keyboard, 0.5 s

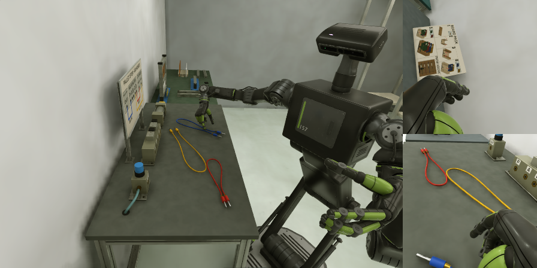R 72 637 1240, 40 88 -27, -55 0 -83, 49, tips 15 3 124, 15 91 125, 7 43 75, -10 40 66, -21 39 60. L 247 278 315, -94 -13 32, 34 -25 91, 96, tips 15 12 123, 21 -106 124, 4 -106 125, -13 -107 122, -28 -104 102. Base. Camera 1540, 2 49 87, 100 -4 0

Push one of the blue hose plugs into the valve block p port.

R> d22 f13 s34 e1 j14 L> d1
